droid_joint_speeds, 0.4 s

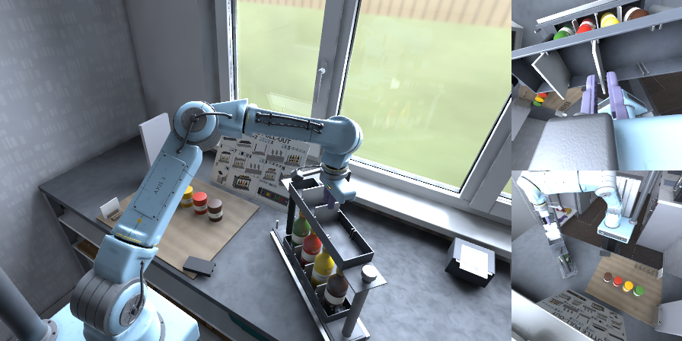R joints -8 49 -74 82 16 101 -58, 536 -278 355, 0 0 -100, -63 -78 0, 14. Torso joints 588. Base. Camera -81 -438 886, 69 43 -58, 54 -84 1

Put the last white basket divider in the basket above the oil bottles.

[-0.61, -0.18, -0.23, 0.45, -0.03, -0.16, 0.04, 0.81, -0.002, 0.000, 0.000, 0.000]
